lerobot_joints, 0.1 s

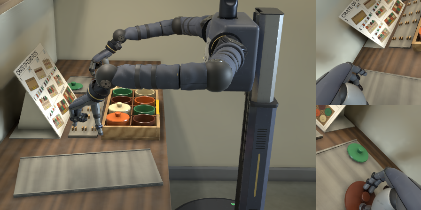R joints 67 67 -76 83 78 -45 7, 606 -422 42, 0 0 -100, 98 19 0, 30, tips 15 24 124, 24 69 125, 6 69 126, -10 41 66, -21 39 60. L joints 113 78 -116 87 114 -54 -34, 542 452 151, 0 0 -100, -83 56 0, 66, tips 15 9 124, 15 -102 125, 6 -44 74, -10 -40 66, -21 -39 60. Torso joints 657. Base. Camera 327 1789 762, -1 -93 -37, -100 0 2
{"right_j1.pos": 66.6, "right_j2.pos": 67.0, "right_j3.pos": -75.5, "right_j4.pos": 83.4, "right_j5.pos": 78.0, "right_j6.pos": -45.1, "right_j7.pos": 6.6, "right_grip.pos": 31, "right_thumb_x.pos": 14.5, "right_thumb_y.pos": 24.4, "right_thumb_z.pos": 124.3, "right_index_x.pos": 23.7, "right_index_y.pos": 69.2, "right_index_z.pos": 125.4, "right_middle_x.pos": 5.8, "right_middle_y.pos": 69.2, "right_middle_z.pos": 125.5, "right_ring_x.pos": -9.8, "right_ring_y.pos": 40.7, "right_ring_z.pos": 65.6, "right_little_x.pos": -21.4, "right_little_y.pos": 38.9, "right_little_z.pos": 59.6, "left_j1.pos": 112.8, "left_j2.pos": 77.7, "left_j3.pos": -116.0, "left_j4.pos": 86.5, "left_j5.pos": 114.2, "left_j6.pos": -54.3, "left_j7.pos": -33.6, "left_grip.pos": 69, "left_thumb_x.pos": 14.8, "left_thumb_y.pos": 8.8, "left_thumb_z.pos": 124.0, "left_index_x.pos": 14.9, "left_index_y.pos": -101.7, "left_index_z.pos": 124.7, "left_middle_x.pos": 6.3, "left_middle_y.pos": -43.6, "left_middle_z.pos": 73.9, "left_ring_x.pos": -10.0, "left_ring_y.pos": -39.9, "left_ring_z.pos": 65.8, "left_little_x.pos": -21.1, "left_little_y.pos": -39.3, "left_little_z.pos": 59.9, "t1.pos": 657.2, "forward.pos": 0.0, "left.pos": 0.0, "turn_left.pos": 0.0}

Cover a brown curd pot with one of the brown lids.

{"right_j1.pos": 66.0, "right_j2.pos": 66.9, "right_j3.pos": -75.6, "right_j4.pos": 83.2, "right_j5.pos": 77.7, "right_j6.pos": -44.3, "right_j7.pos": 6.7, "right_grip.pos": 32, "right_thumb_x.pos": 14.7, "right_thumb_y.pos": 24.5, "right_thumb_z.pos": 124.3, "right_index_x.pos": 23.7, "right_index_y.pos": 69.3, "right_index_z.pos": 125.4, "right_middle_x.pos": 5.8, "right_middle_y.pos": 70.1, "right_middle_z.pos": 125.5, "right_ring_x.pos": -9.8, "right_ring_y.pos": 40.9, "right_ring_z.pos": 65.2, "right_little_x.pos": -21.2, "right_little_y.pos": 38.9, "right_little_z.pos": 59.6, "left_j1.pos": 112.8, "left_j2.pos": 77.8, "left_j3.pos": -116.0, "left_j4.pos": 86.6, "left_j5.pos": 114.2, "left_j6.pos": -54.3, "left_j7.pos": -33.6, "left_grip.pos": 70, "left_thumb_x.pos": 14.8, "left_thumb_y.pos": 9.6, "left_thumb_z.pos": 123.9, "left_index_x.pos": 14.8, "left_index_y.pos": -101.7, "left_index_z.pos": 124.7, "left_middle_x.pos": 6.3, "left_middle_y.pos": -43.6, "left_middle_z.pos": 74.0, "left_ring_x.pos": -10.1, "left_ring_y.pos": -39.9, "left_ring_z.pos": 65.9, "left_little_x.pos": -21.3, "left_little_y.pos": -39.3, "left_little_z.pos": 59.1, "t1.pos": 657.3, "forward.pos": 0.1, "left.pos": 0.0, "turn_left.pos": 0.0}
